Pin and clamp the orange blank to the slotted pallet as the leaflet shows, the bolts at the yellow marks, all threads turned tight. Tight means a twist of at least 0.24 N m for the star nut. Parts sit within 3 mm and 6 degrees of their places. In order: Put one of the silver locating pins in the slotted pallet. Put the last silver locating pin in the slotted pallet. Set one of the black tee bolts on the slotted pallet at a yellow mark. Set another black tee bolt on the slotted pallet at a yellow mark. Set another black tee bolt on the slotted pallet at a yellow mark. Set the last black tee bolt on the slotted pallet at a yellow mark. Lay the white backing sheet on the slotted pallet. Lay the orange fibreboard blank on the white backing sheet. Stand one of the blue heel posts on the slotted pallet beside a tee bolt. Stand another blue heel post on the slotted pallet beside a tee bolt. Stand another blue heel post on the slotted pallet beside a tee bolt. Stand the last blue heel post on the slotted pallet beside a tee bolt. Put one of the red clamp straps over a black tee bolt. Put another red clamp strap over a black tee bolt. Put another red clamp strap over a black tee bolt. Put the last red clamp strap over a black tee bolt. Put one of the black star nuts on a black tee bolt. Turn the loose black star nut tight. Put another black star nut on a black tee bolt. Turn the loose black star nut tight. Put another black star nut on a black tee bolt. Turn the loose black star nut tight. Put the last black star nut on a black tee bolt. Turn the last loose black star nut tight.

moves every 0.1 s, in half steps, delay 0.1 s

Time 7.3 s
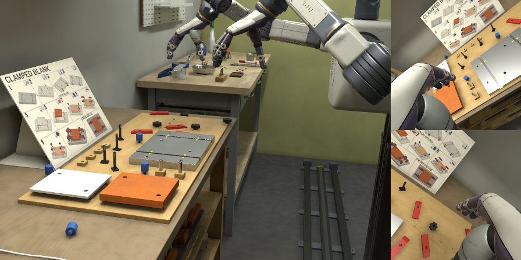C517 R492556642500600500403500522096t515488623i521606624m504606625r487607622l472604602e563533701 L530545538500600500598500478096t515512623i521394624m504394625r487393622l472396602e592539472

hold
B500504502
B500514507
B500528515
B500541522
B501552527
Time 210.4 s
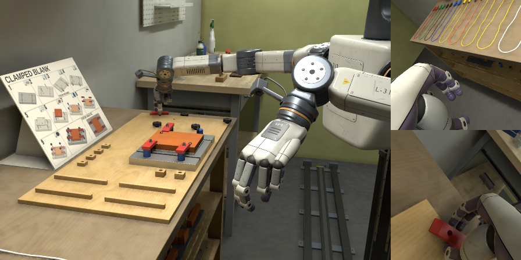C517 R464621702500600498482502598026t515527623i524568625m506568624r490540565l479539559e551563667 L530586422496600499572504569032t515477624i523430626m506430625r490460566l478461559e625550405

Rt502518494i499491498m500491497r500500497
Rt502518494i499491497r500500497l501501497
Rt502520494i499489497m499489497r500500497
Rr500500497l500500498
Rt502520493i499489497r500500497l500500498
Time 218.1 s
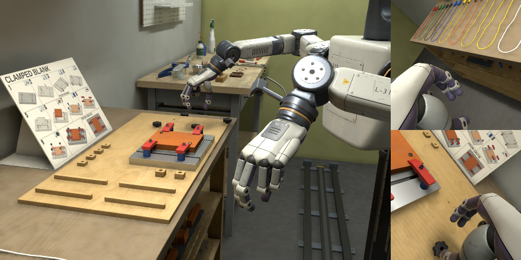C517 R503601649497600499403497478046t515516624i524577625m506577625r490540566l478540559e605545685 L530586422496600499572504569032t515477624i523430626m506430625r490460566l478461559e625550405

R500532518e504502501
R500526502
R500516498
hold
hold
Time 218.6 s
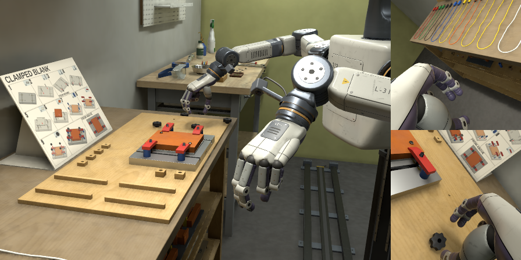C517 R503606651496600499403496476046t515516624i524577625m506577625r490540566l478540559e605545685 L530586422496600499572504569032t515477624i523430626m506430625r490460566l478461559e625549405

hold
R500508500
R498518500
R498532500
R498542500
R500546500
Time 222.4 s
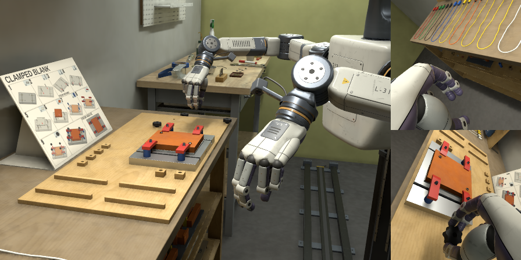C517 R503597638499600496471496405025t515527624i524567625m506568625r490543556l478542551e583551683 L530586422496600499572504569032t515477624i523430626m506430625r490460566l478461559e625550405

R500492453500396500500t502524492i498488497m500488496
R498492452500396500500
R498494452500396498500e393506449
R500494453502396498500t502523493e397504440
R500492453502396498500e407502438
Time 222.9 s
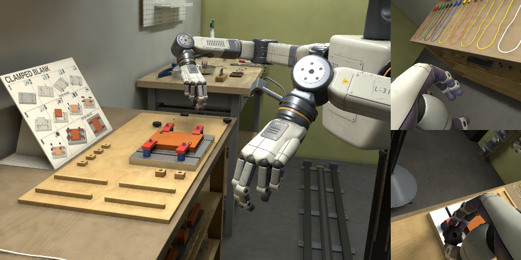C517 R503595626502600496557495418025t515527624i523567625m506568625r490543556l478542551e557553673 L530586422496600499572504569032t515477624i523430626m506430625r490460566l478461559e625550405

R502494455502406498500t501522493i499489497m500489496e423502442
R501496461502420498500t501521494i499490497e438470449 Le500502502
R500496465502426498500m500490496e451436452
R502492464502420500500e451410444
R501492459500410500500e455404435
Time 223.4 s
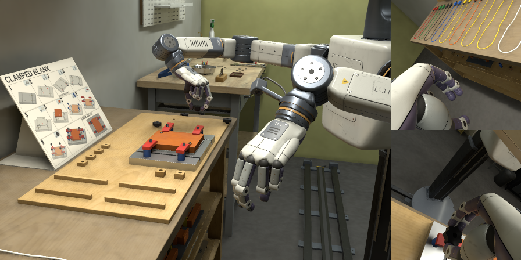C517 R504593616505600499598495480025t515527624i524566625m506568625r490543556l478542551e541543659 L529586422496600499572504569032t515477624i523430626m506430625r490460566l478461559e625550405

R502490455500404500500e461414430
R501492457502406498500e468430433
R502502466502422498500e477460450
R501512476500444498500e483484467
R501522488500468500500
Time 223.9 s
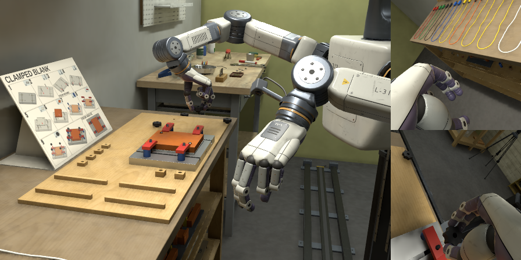C517 R504592606504600503585495553025t514527624i524566625m506568625r490543556l478542551e534529645 L530586422496600499572504569032t515477624i523430626m506430625r490460566l478461559e625550405

R501528496
R500522498
hold
hold
R500500500
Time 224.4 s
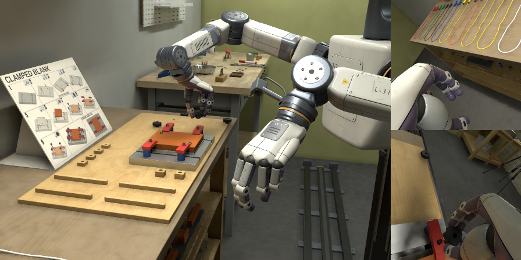C517 R504596604504600504580495560025t514527624i524566625m506568625r490543556l478542551e533530644 L530586422496600499572504569032t515477624i523430626m506430625r490460566l478461559e625550405

hold
R500506502498500500500
R500520502498500502500
R502532502495500503500
R502536502
R502530502498500502500
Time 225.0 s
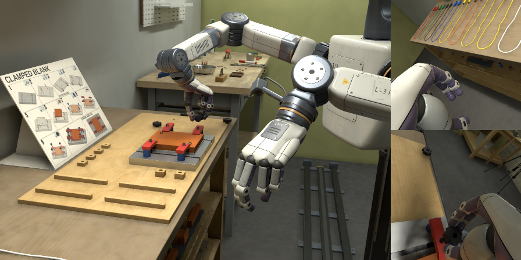C517 R504601605503600502580497560025t514527624i524566625m506568625r490543556l478542551e533533646 L530586422496600499572504569032t515477624i523430626m506430625r490460566l478461559e625550405

R500522500t503521493
R500512500
R500506500
Rt503523493i498489497m500489496
Rt503526491i498488496m500488495
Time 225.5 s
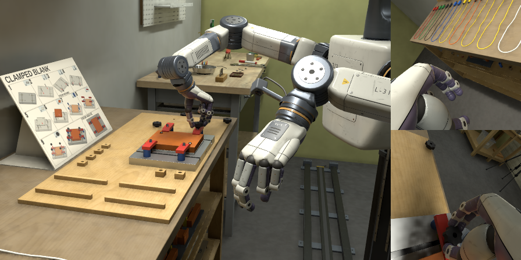C517 R504605605502600501580498560025t515527624i524567625m506568625r490543556l478542551e533534646 L530586422496600499572504569032t515477624i523430626m506430625r490460566l478461559e625550405

hold
R500502500498504500500
R500502500498542500500t503527491i498487496m500487495e505500507
R500500500500588500500t503528490
R500500502500616500500e524512538
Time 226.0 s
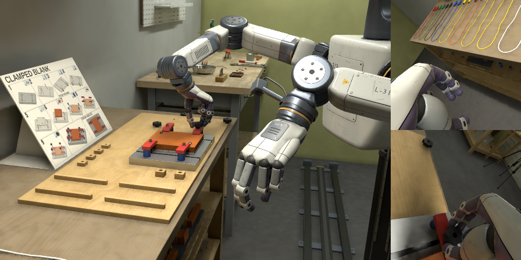C517 R504605605502600500590498544025t515527624i524566625m506567625r490543556l478542551e534535647 L530586422496600499572504569032t515477624i523430626m506430625r490460566l478461559e625550405

R499502504500620500500
R502502502500620500500t503526491m500488495e549514564
R502502500500620500500
R502500500498620502500i498488497
R502500502498622502500
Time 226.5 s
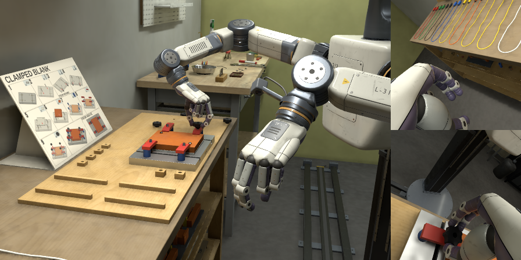C517 R504605605502600499583498445025t515527624i524566625m506568625r490543556l478542551e546539663 L530586422496600499572504569032t515477624i523430626m506430625r490460566l478461559e625550405

R502500502500624502500
R502502500500622502500t503525492m500488496
R500502498500614502500
R500500498498608502500t503524493i498489497
R500502498498598502500t503523493m500488496
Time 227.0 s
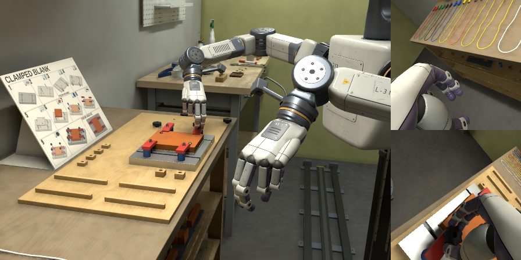C517 R505605605500600499495499400025t515527624i524567625m506568625r490543556l478542551e569547679 L530586422496600499572504569032t515477624i523430626m506430625r490460566l478461559e625550405

R500502498500590502500m500489496
R500502498500586502500t503522493
R500500498500584502500
R500500498500582500500
R498502498500582500500
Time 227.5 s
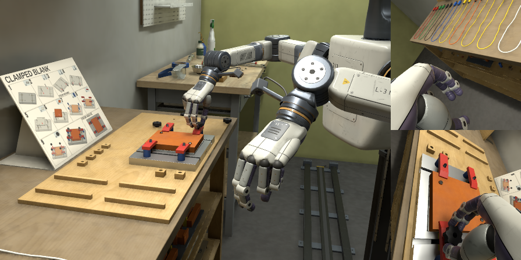C517 R505605605498600499427498432025t515527624i524567625m506568625r490543556l478542551e579551682 L530586422496600499572504569032t515477624i523430626m506430625r490460566l478461559e625550405

R498502498500586500500
R498502498500590500500
R498502500500594500500
R498502500500602500500
R498502500500612498500e384458433
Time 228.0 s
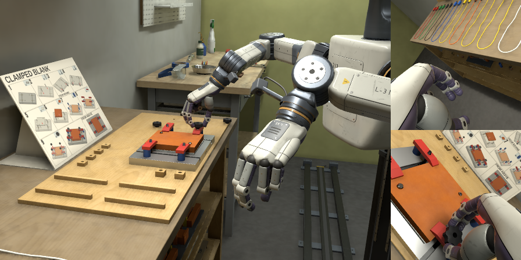C517 R505605604498600500400498503025t515527624i524567625m506568625r490543556l478542551e566547677 L530586422496600499572504569032t515477624i523430626m506430625r490460566l478461559e625550405

R496502499502618498500
R496500499502620498500e384468406
R498502500503622497500e400478406
R498502500503620497500e421470414
R500500500503592497500e448468433
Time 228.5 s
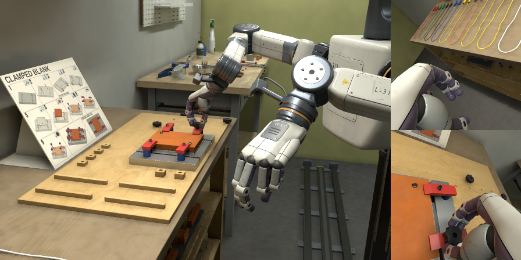C517 R504605604499600501451499587025t515527624i524567625m506568625r490543556l478542551e540539657 L530586422496600499572504569032t515477624i523430626m506430625r490460566l478461559e625550405

R500500500502560498500t503518495i499491498m500491497e471470456
R500500500500530498500t501507498i499497499m500496499
Rt500499500i500501500m500501500
Rt500497500i500503500m500503500
Rt500495500i500505500m500505500
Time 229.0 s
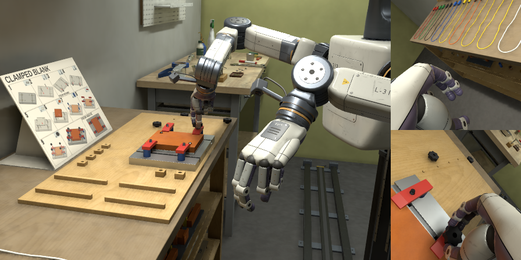C517 R504605604500600502487498599029t514525624i524568625m506570625r490543556l478542551e536535651 L530586422496600499572504569032t515477624i523430626m506430625r490460566l478461559e625550405

Rt501494500i500506500m500506500r500498503l500500502
Rm500504500r500498506l501498505
Rt501498500i500502500m500501500r500499504l500499503
R502500500500494500500m500499500r500500503l501498505
R502500500502456500500r500500502l500500503e515492516
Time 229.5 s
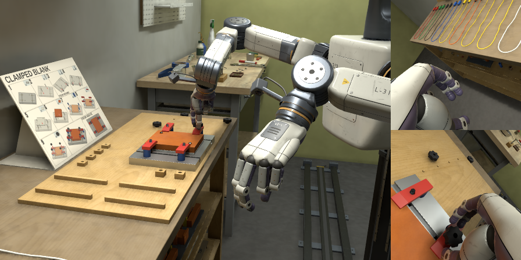C517 R504605604500600502486498599040t515519624i524574625m506575625r490541561l478541555e536535651 L530586422496600499572504569032t515477624i523430626m506430625r490460566l478461559e625550405

R504500501502410502500l500500502
R506500501502382502500r500500502l500500502
R506500501500376502500r500500502e590518592
R503500503500378502500r500500502
R502498502500384502500r500500502
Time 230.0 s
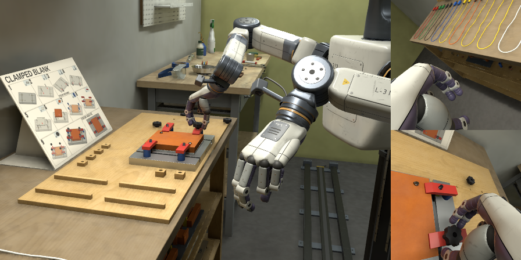C517 R505605604498600502417497556039t515520624i524574625m506574625r490541564l478540559e554538669 L530586422496600499572504569032t515477624i523430626m506430625r490460566l478461559e625550405

R500500502500390502500l501499501
R500498502500398502500
R500498502498404502500r500499501
R498498502498410500500
R497500503498416500500
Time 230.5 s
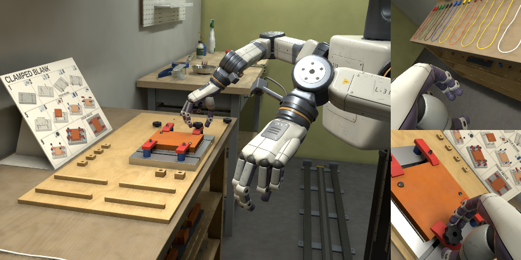C517 R505605605498600500408498462039t515520624i524574625m506574625r490540566l479539560e577550682 L530586422496600499572504569032t515477624i523430626m506430625r490460566l478461559e625550405

R497500503498420502500
R498500502496420501500
R496498501498420500500
R496498501498418500500
R496500501500412500500
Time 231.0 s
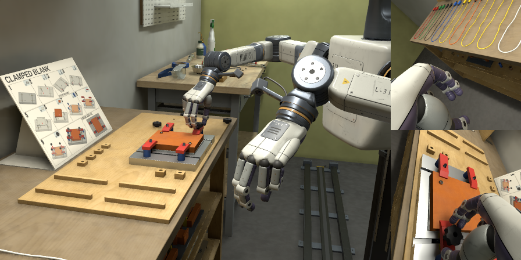C517 R505605605498600498448497415039t515520624i524574625m506574625r490540566l479539560e576550681 L530586422496600499572504569032t515477624i523430626m506430625r490460566l478461559e625550405

R498500500500406500500
R498500500500396500500
R498500498498388500500
R497500497498378500500
R497500497500374500500
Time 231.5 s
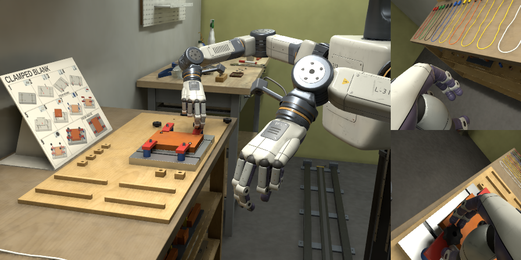C517 R504605605501600497534496406039t515520624i524574625m506574625r490540566l479539560e555544671 L530586422496600499572504569032t515477624i523430626m506430625r490460566l478461559e625550405

R498500498502374500500
R500500498502374500500e418484420
R500502498502374498500
R498500498504374501500e443480428
R500502498504374501500
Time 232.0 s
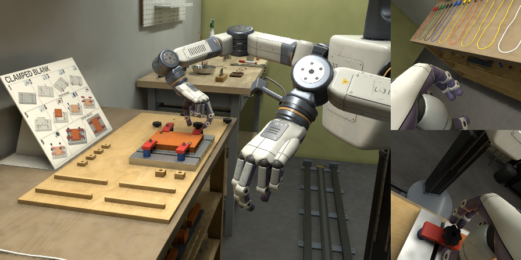C517 R504605605503600498599496488039t515520624i524574625m506574625r490540566l479539560e536541653 L530586422496600499572504569032t515477624i523430626m506430625r490460566l478461559e625550405

R500498500504374501500e470480452
R500500500502386500500e483476467
R500498500502416500500e491470477
R500500500502452500500t500509500i500491500m500491500
R500500502502480500500t500507499i499496499m500497499l500500499e499484494
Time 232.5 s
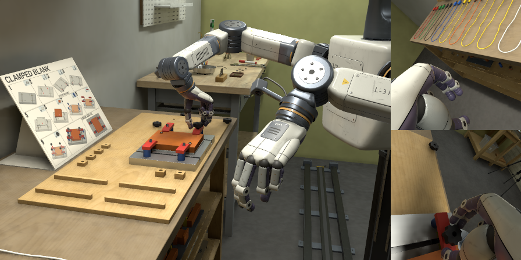C517 R504605604503600502571497571039t515520624i524574625m506574625r490540566l479539560e532536645 L530586422496600499572504569032t515477624i523430626m506430625r490460566l478461559e625550405

Rt500501500i500498500m500498500l500501500
Rt500502500i500498500m500498500
Rt501518495i499489498m500490497r500501498l500500499
Rt503534488i498481495m499482494r500500497l500500497
Rt505541482i497479493m499480491l501500497
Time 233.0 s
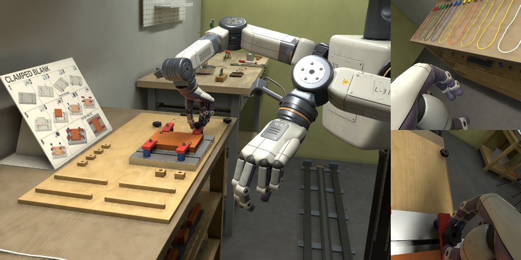C517 R504605604503600502567496574027t515526624i524567625m506568625r490540565l478539559e532535645 L530586422496600499572504569032t515477624i523430626m506430625r490460566l478461559e625550405

Rt505539482r500500497
Rt505540481i497479492m499480491r500500497l501501498
Rt505539482l501500498
Rr500500497l500500498
R500500500500502500500t504535485i497480493m501482492l500500498
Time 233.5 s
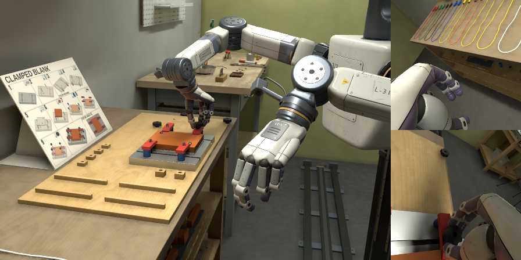C517 R504605604503600503567496574024t515528624i524567625m504567625r490540561l479540555e532535645 L530586422496600499572504569032t515477624i523430626m506430625r490460566l478461559e625550405

R500500500500538502500t504533486i497481494m501483493r500501497l500500498
R500500500500586502500t503532487i497482494m501484494l500501498e505514513
R499500504500616500500t503531488i497483495r500501498l500501498
R499500504500624500500t503530489m500485494r500501498e527514543
R499500504498624500500t504529489i498484495l500501499
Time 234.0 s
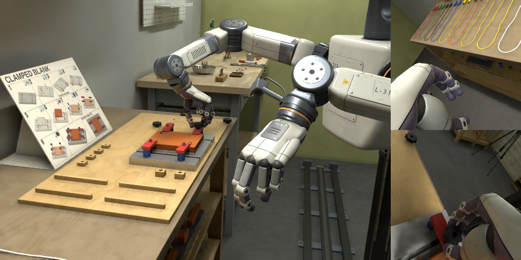C517 R504605605503600501597497524025t514527624i524567625m505568625r490541557l478541552e535538650 L530586422496600499572504569032t515477624i523430626m506430625r490460566l478461559e625550405

R500500502498626500500t505528490r500501499l500501499e549512564
R502500502498624500500t505527490i498485495m500486494r499502499
R502500502500624502500e576512579
R502500502500626502500t504526491i497486496
R502500502500626502500
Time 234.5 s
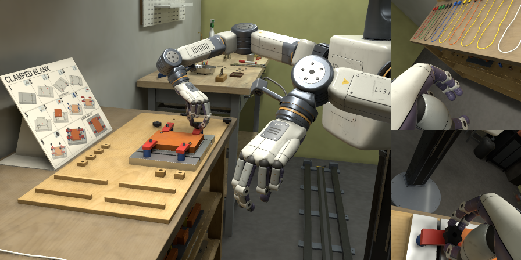C517 R504605605502600498557497418025t514527624i524567625m505567625r490543556l478542551e551542668 L529586422496600499572504569032t515477624i523430626m506430625r490460566l478461559e625550405

R503500503498622502500t504528490i497485495
R504500501498618502500
R502500498500608502500
R502500498500594502500
R500500498500586502500t505529489i498484495m501485494
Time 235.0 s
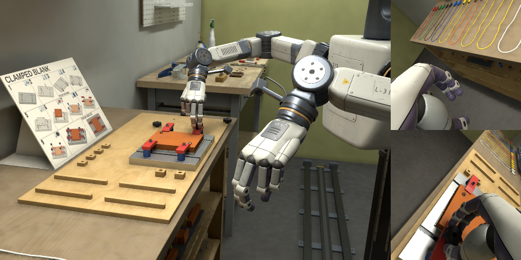C517 R505605605500600497470497404025t514527624i523567625m505567625r490543556l478542551e574549681 L530586422496600499572504569032t515477624i523430626m506430625r490460566l478461559e625550405

R502500498500582502500
R502500498500582502500
R502500498500582500500
R500500498500582500500
R498500498502586500500
